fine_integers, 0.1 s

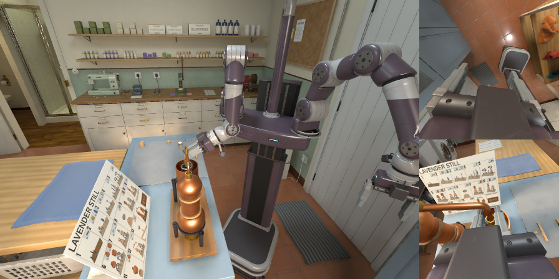R 417 -233 1134, 56 -66 -50, -76 -65 1, 25. L 332 458 1115, 0 0 -100, 0 -100 0, 94. Base. Camera 966 200 1585, -76 -44 -48, -50 86 1
41717,-23286,113444,21884,-10063,12545,2483,33212,45777,111523,31398,0,-35,9400,0,0,0

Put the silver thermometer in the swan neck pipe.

41466,-22954,113674,21889,-10068,12546,2483,33184,45776,111528,31406,1,-16,9400,-3,-3,-3
